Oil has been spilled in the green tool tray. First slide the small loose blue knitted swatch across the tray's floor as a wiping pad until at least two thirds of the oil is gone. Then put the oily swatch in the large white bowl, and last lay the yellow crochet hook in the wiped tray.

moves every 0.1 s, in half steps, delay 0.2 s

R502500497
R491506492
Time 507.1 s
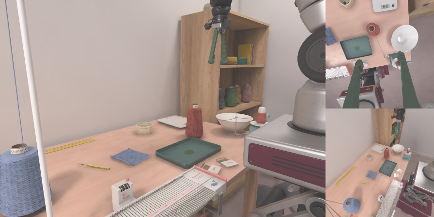C512 R562496488500600501571500570096e586400405

R474520485
R454536475500498500500
R436550466500496500500
R426560460
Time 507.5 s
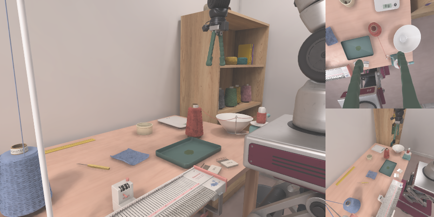C512 R558499486500600501571500570096e585400405

R424560459500498500500
R423560458502496501500
R421562457
R421562457500498500500
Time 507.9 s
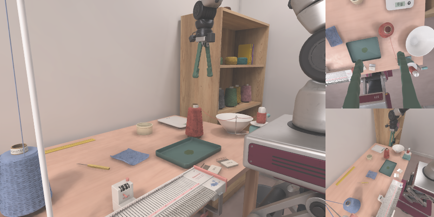C512 R541512478500600500570500572096e578402406

R423562458500496500500
R422562460
R423560461501498503500
R422560460501496503500
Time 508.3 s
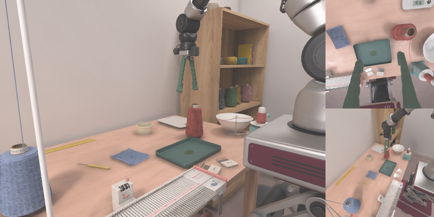C512 R524526470501600500568499574096e567407408

R422560460
R423560458500498500500
R423562458500498500500
R424562459501496503500
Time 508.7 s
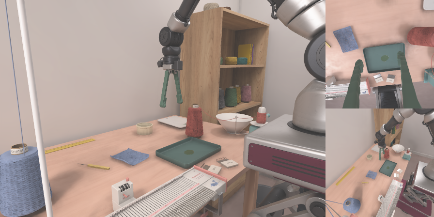C512 R506540461500600500566500575096e555414410

R424560459501496503500
R422560460
R422564460500498500497
R425566462500496500500
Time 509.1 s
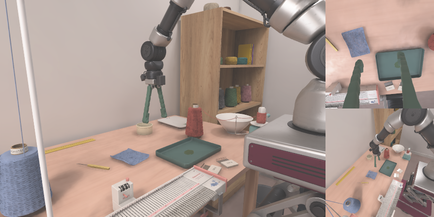C512 R491552454500600500564500576096e541424410

R429570462501496503470
R436574466
R448574471501498503476
R462564477
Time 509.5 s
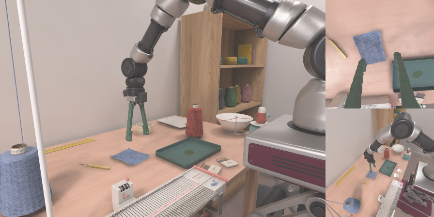C512 R472569445501600500563500578068e527439408

R478546487502498501500
R489526491
hold
hold
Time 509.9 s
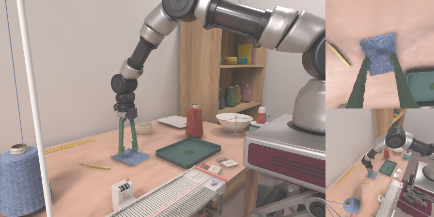C512 R464582441501600500562499579055e519451407

hold
R503498499
hold
R504496498
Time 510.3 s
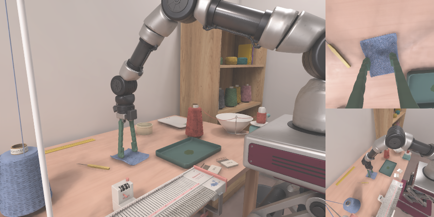C512 R464582441500600500562500579055e518452407

hold
hold
hold
hold
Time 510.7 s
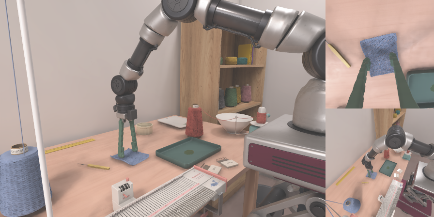C512 R464582441500600500562500579055e519452407

R504502500499498502500
R505506503
R506508506
R505508503
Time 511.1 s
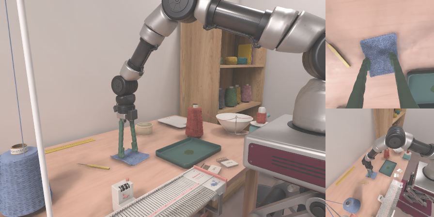C512 R464582441500600500561500579055e519452407

R505508503500498500500
R503508502
R503508499
R504510498
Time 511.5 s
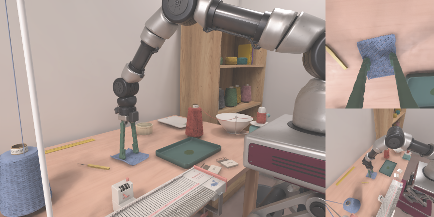C512 R465584443500600500560500580055e519454409

R504510498
R504498498
hold
hold
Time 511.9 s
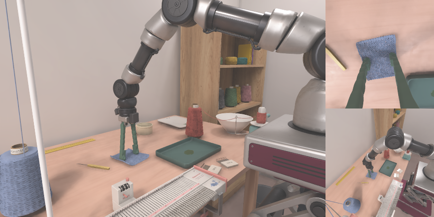C512 R465586443500600500560500580055e518455409

hold
hold
hold
R501498498500500500490
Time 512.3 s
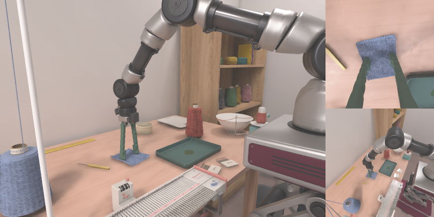C512 R465585443500600500560500580055e519454409

R501498498500500500490
R501498498500500500490
R504500498500500500490
R504500498500500500490
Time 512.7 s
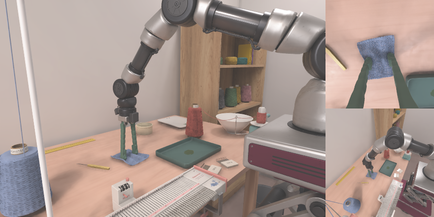C512 R465585443500600500560500580043e519455409

R502500497500500500490
R501500498500500500490
R501500498500500500490
R504500498500500500490
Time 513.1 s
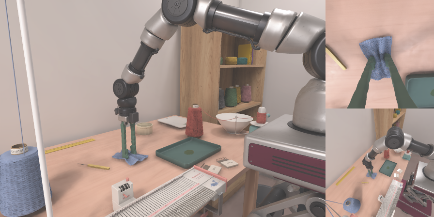C512 R465585443500600500560500580023e519454409

R504500498500500500492
R504500498500500500494
hold
hold
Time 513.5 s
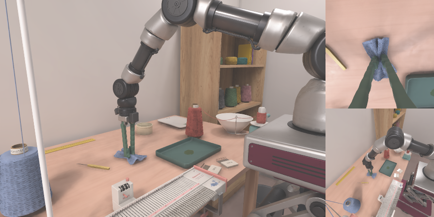C512 R465585443500600500560500580006e519455409

hold
R501500498500500500490
hold
hold
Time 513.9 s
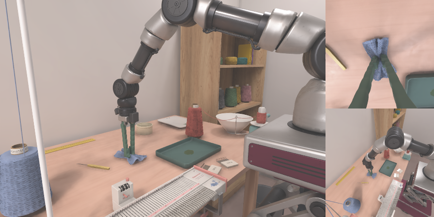C512 R465585443500600499560500580005e519454409

hold
hold
hold
hold
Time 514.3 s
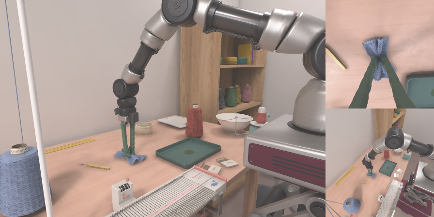C512 R465585443500600499560500580004e519455409

hold
hold
hold
hold
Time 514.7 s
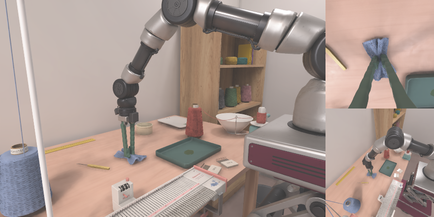C512 R465585443500600499560500580004e519455409

hold
hold
hold
hold
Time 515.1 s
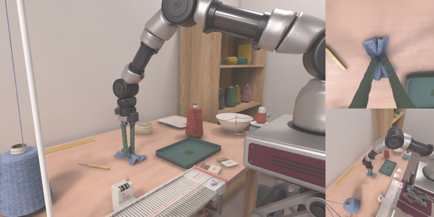C512 R465585443500600499560500580004e519455409

hold
hold
hold
hold
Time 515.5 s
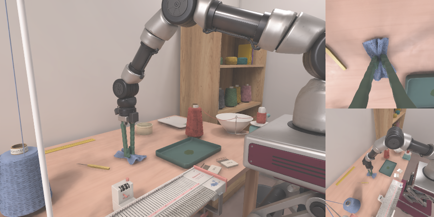C512 R465585443500600499560500580004e519455409

hold
hold
hold
hold
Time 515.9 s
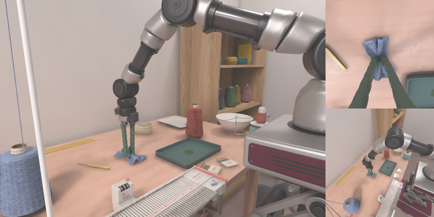C512 R465585443500600499560500580004e519455409

hold
hold
hold
hold
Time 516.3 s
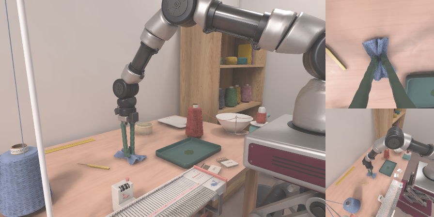C512 R465585443500600499560500580004e519455409

hold
hold
hold
hold
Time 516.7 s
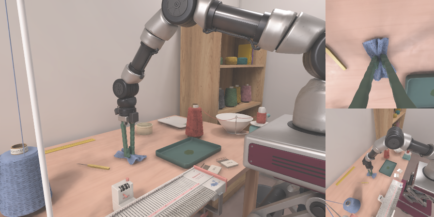C512 R465585443500600499560500580004e519455409

hold
hold
hold
hold
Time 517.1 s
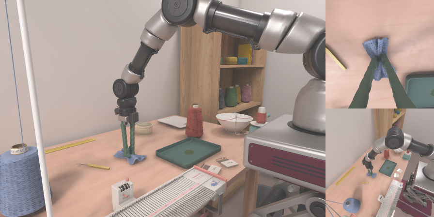C512 R465585443500600499560500580004e519455409

hold
hold
hold
hold
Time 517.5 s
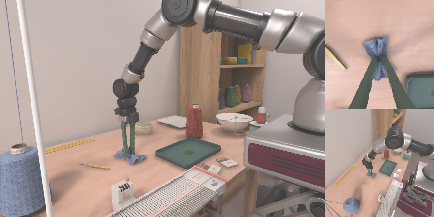C512 R465585443500600499560500580004e519455409

hold
hold
hold
hold
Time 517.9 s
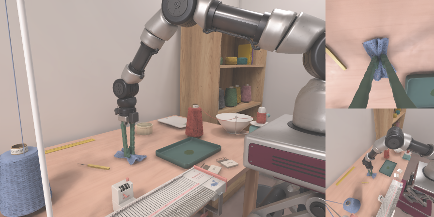C512 R465585443500600499560500580004e519455409

hold
R504476498502502501500
R504450498502504501500
R514422499500506500500
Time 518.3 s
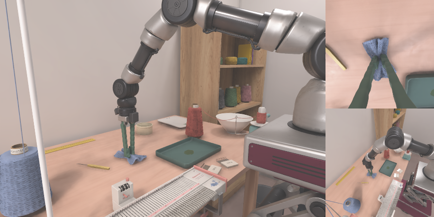C512 R465585443500600499560500580004e519455409

R533412499498506499500
R564430502500506500500
R592460502500508500500
R607482501498508499500
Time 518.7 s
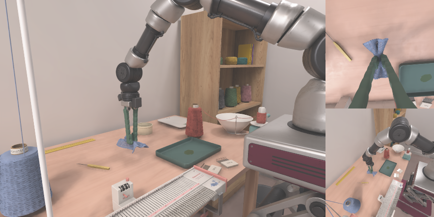C512 R470569443499600500564501577004e524443407

R609494501499506497500
R613498503499506497500
R611500502501508498500
R608512502500508500500
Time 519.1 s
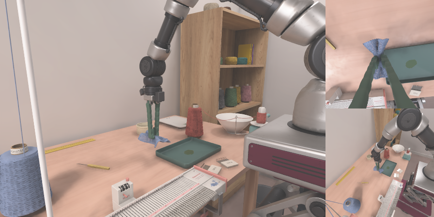C512 R492566444499600500567501574004e535429408

R597530502498506499500
R567558501499504497500
R538576499
R515570498
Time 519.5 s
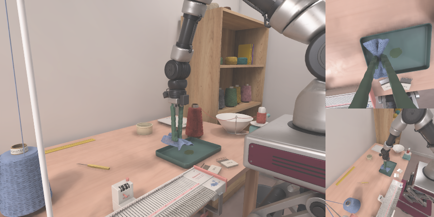C512 R514571444499600500571501570004e544424414

R505546499
R503520499
R501504498
hold
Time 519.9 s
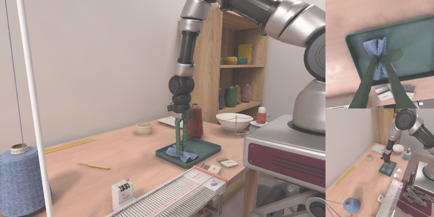C512 R517584444500600500571500570004e540434421

hold
R503498507
R505500519
R516500535
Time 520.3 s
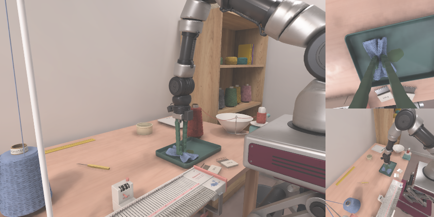C512 R517584445500600500571500570004e539434421

R533500546
R546500548
R550500544
R549500534
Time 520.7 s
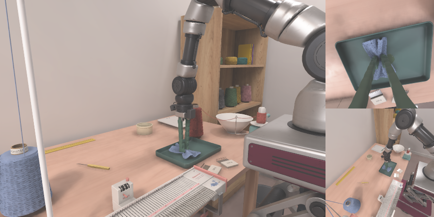C512 R522584453500600500571500570004e543435426

R542500519
R529500499500500500500
R512500479
R492500463
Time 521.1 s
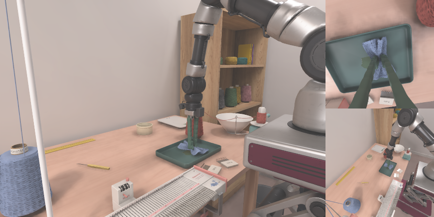C512 R531584459500600500571500570004e550435433

R472500453
R462500451
R455500454
R456500464
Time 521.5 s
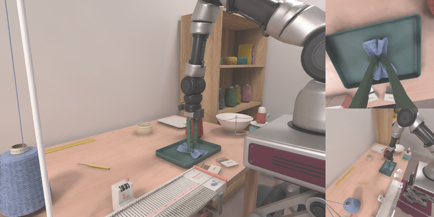C512 R528585451500600500571500570004e548434430

R461500479
R475500499
R493500519
R512500535
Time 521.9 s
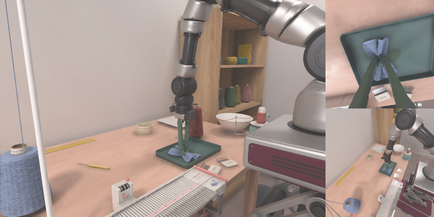C512 R519585446500600500571500570004e541434423

R530500544
R543500545
R549500543
R549500534
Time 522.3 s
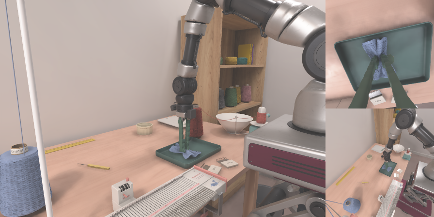C512 R522585453500600499571500570004e543435427

R544500520
R529500499
R513500478
R492500463
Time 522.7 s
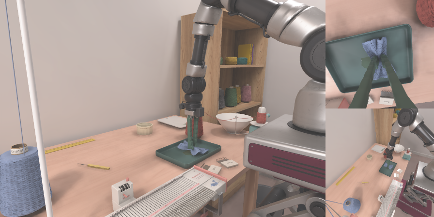C512 R531585459500600500571501570004e551435433

R474500454
R462500451
R453500453
R456500464
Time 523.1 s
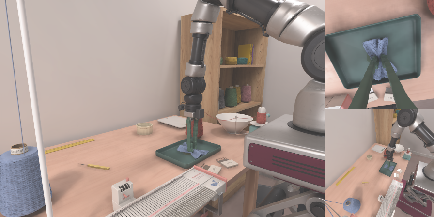C512 R528585452500600500571500570004e548434430

R463500480
R476500497
R496500514
R516500528
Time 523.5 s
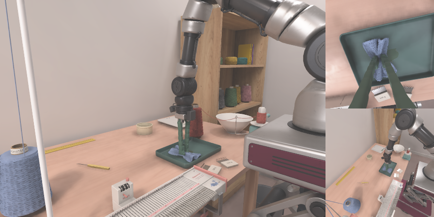C512 R519585446500600500571500570004e541434423

R535500540
R546500544
R550500544
R546500537
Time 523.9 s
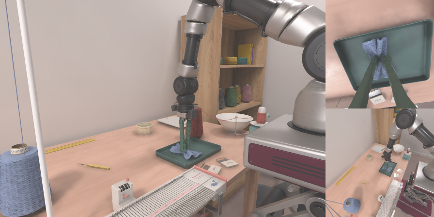C512 R523585452500600499571500570004e544435427

R538500523
R524500503
R507500485
R485500470
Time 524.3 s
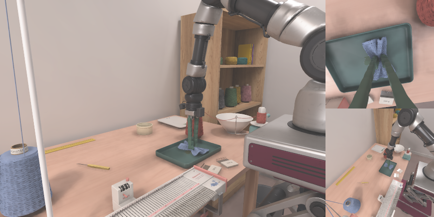C512 R531585459500600499571501570004e551435433

R468500457
R459500452
R456500453
R460500462
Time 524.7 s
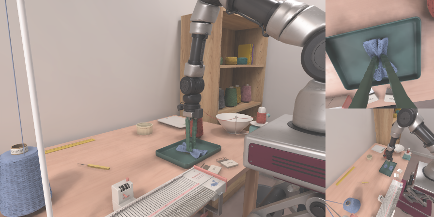C512 R528585454500600500571500570004e548434430

R466500475
R484500492
R508500510
R529500529
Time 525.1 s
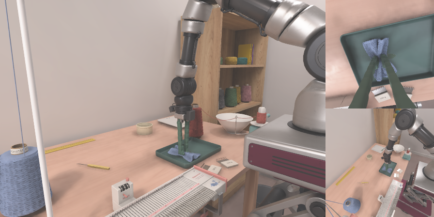C512 R519585446500600500571500570004e541435423

R548500545
R557500553
R560500555
R552500550
